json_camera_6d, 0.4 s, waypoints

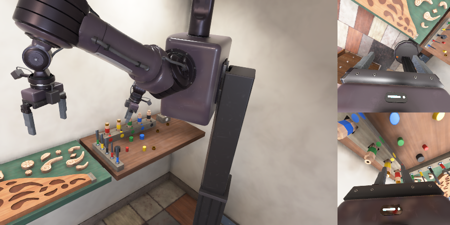R -252 38 1333, -41 85 31, 25 44 -86, 39. L -382 32 705, -9 90 43, 36 -37 86, 110. Base. Camera 765, 9 -90 -43
{"right": {"position": [-0.252, 0.038, 1.333], "rotation": [0.875, 0.278, 0.396, 0.251, 0.438, -0.863], "gripper": 0.039}, "left": {"position": [-0.382, 0.032, 0.705], "rotation": [-0.930, -0.230, 0.286, 0.355, -0.370, 0.858], "gripper": 0.110}, "base": [0.000, 0.000, 0.000]}

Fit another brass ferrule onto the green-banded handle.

{"right": {"position": [-0.140, 0.124, 1.305], "rotation": [0.875, 0.279, 0.396, 0.251, 0.436, -0.864], "gripper": 0.039}, "left": {"position": [-0.382, 0.031, 0.705], "rotation": [-0.930, -0.232, 0.285, 0.355, -0.370, 0.858], "gripper": 0.110}, "base": [0.000, 0.000, 0.000]}
